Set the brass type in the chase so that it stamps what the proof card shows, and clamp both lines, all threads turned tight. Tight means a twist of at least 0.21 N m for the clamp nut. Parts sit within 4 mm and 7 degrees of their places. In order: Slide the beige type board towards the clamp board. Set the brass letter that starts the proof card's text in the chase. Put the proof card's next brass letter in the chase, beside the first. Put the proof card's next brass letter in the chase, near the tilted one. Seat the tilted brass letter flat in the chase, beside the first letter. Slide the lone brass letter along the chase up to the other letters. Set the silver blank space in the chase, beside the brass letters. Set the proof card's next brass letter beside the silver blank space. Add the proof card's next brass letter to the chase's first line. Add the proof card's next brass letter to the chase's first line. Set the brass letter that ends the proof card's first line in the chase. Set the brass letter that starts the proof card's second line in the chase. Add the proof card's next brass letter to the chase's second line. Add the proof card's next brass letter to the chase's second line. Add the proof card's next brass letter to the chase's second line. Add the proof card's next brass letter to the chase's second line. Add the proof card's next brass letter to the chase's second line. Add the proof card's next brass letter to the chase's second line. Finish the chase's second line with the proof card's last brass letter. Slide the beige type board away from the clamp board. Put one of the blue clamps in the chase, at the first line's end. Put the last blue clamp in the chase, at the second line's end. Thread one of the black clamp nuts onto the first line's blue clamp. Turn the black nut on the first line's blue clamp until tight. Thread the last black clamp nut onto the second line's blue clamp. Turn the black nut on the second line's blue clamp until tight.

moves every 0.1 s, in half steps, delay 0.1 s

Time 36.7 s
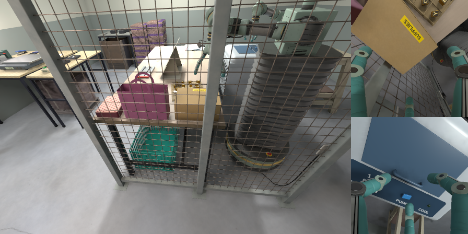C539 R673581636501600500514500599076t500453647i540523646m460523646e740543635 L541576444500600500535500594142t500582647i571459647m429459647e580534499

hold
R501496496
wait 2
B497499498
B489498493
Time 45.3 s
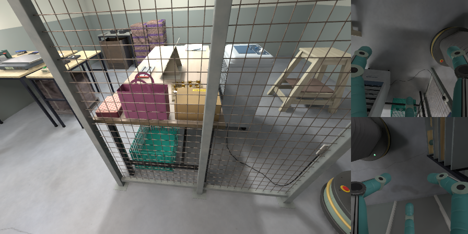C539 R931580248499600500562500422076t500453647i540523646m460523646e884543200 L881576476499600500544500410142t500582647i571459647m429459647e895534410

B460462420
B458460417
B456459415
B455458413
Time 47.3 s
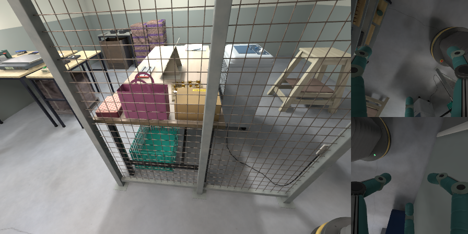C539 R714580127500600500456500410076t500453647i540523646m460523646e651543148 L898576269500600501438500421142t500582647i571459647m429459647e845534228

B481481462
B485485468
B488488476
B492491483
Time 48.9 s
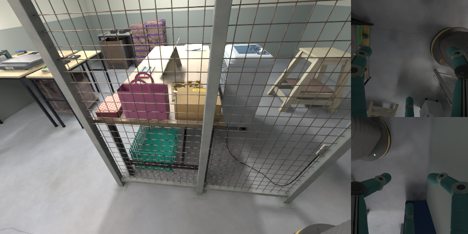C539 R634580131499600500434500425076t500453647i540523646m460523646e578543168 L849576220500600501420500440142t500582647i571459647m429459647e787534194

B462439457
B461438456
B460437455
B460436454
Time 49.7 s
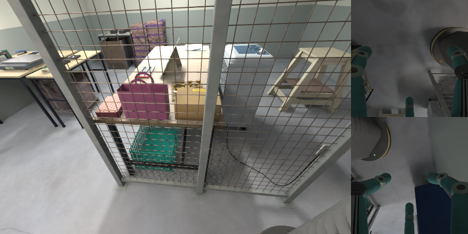C539 R546580150500600500417500444076t500453647i540523646m460523646e501543200 L776576183500600501407500462142t500582647i571459647m429459647e710534174

B468449463
B471453467
B474458471
B478464475
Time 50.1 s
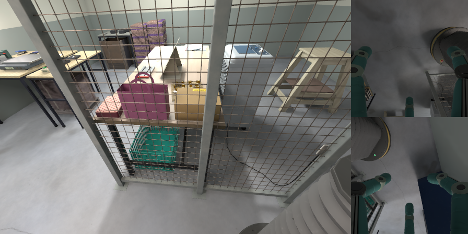C539 R513580164500600500412500452076t500453647i540523646m460523646e474543217 L746576174500600501404500471142t500582647i571459647m429459647e680534171

B483471479
B487478484
B491485490
B496493495
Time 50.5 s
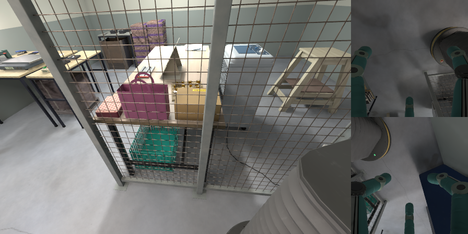C539 R498580171500600500410500456076t500453647i540523646m460523646e461543226 L731576171500600501403500476142t500582647i571459647m429459647e664534171

B499496498
B499494499
B497488499
B495482498
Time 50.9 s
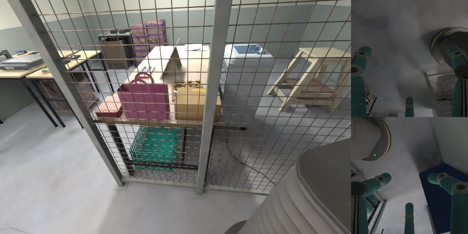C539 R496580172499600501410500456076t500453647i540523646m460523646e458543227 L729577170499600501403500476142t500582647i571459647m429459647e661534171

B494476497
B493469496
B491464495
B490459495
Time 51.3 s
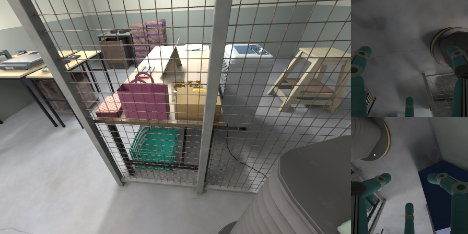C539 R482580173500600500409500458076t500453647i540523646m460523646e446543230 L715576169500600500403500478142t500582647i571459647m429459647e647534170

B489455494
B488450493
B486446493
B486442492
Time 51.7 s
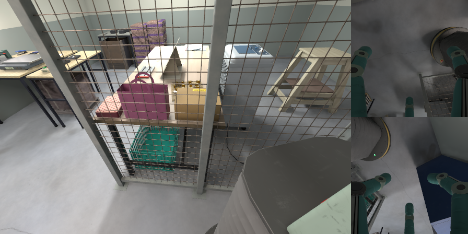C539 R463580175500600501409500459076t500453647i540523646m460523646e430543232 L696576167500600501402500479142t500582647i571459647m429459647e631534169

B485439492
B484436491
B484434491
B484433491
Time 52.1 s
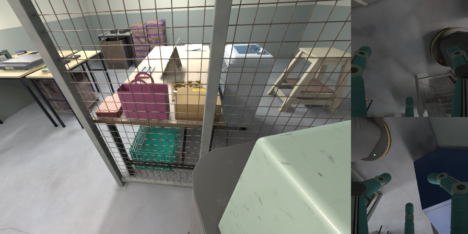C539 R431580179500600501408500462076t500453647i540523646m460523646e397543237 L663576165500600501402500482142t500582647i571459647m429459647e596534169

B483432491
B483432491
B483432491
B483432491
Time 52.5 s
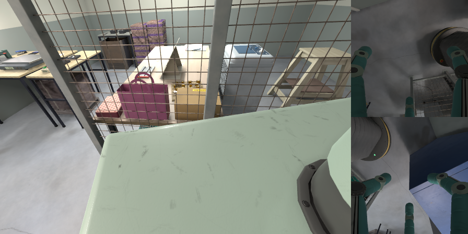C539 R400580184500600501407500464076t500453647i540523646m460523646e368543242 L632576163500600501401500484142t500582647i571459647m429459647e565534169

B483433491
B484436491
B485438492
B486441492
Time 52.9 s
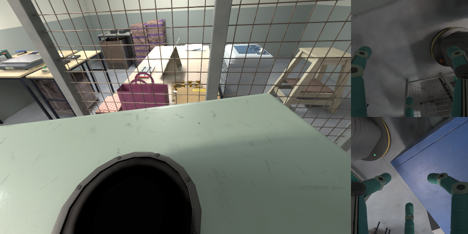C539 R370580189500600500406500466076t500453647i540523646m460523646e340543248 L602576163500600501401500487142t500582647i571459647m429459647e535534170

B486444493
B487448493
B488452493
B490457494
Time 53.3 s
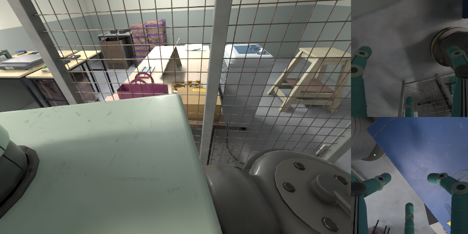C539 R347580194500600500405500468076t500453647i540523646m460523646e317543253 L578576163500600501401500489142t500582647i571459647m429459647e511534172

B491462495
B492467496
B493473496
B495479497
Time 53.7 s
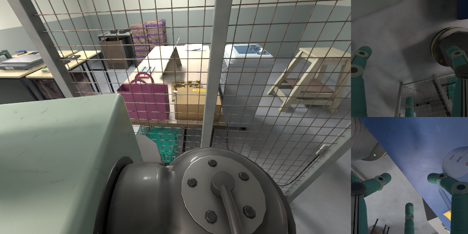C539 R331580197500600501405500469076t500453647i540523646m460523646e303543257 L562576163500600501400500490142t500582647i571459647m429459647e496534173

B496485498
B498491499
hold
hold
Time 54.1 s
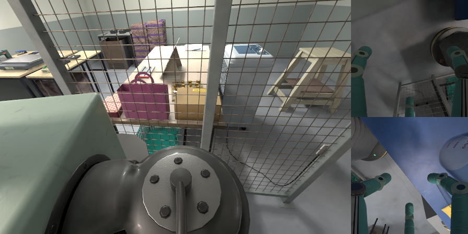C539 R326580198500600500405500470076t500453647i540523646m460523646e298543258 L557576163500600500400500490142t500582647i571459647m429459647e491534173

hold
hold
hold
hold
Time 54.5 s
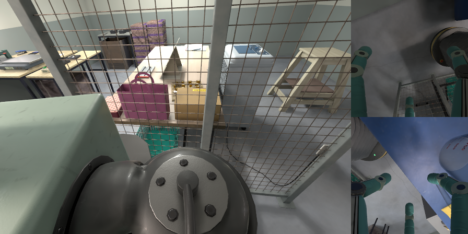C539 R327580198500600501405500470076t500453647i540523646m460523646e299543258 L558576163500600501400500490142t500582647i571459647m429459647e491534173

hold
hold
hold
B499499500
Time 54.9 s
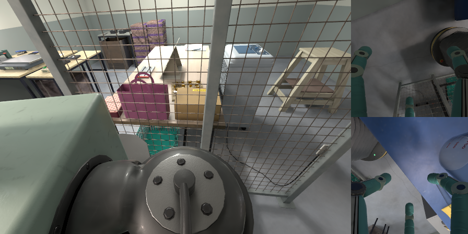C539 R327580198500600501405500470076t500453647i540523646m460523646e299543258 L557576163500600501400500490142t500582647i571459647m429459647e491534173

B497495500
B492487500
B487477500
B481468500
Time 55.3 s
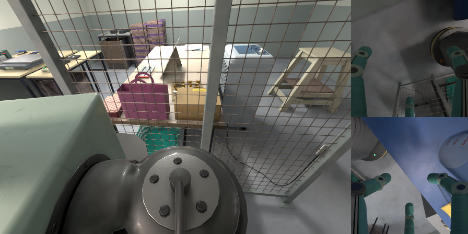C539 R323580200499600501405499470076t500453647i540523646m460523646e293543261 L554577165500600501400500490142t500582647i571459647m429459647e485534176

B477461500
B473454500
L497496503 B470448500
B466444500
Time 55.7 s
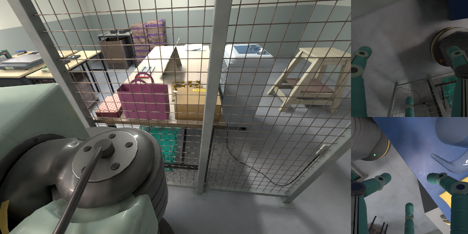C539 R306580208500600500405500470076t500453647i539522646m460523646e280543267 L536576173500600500400500490142t500582647i571459647m429459647e472534182

B464441500
B463438501
B463437501
B463438500
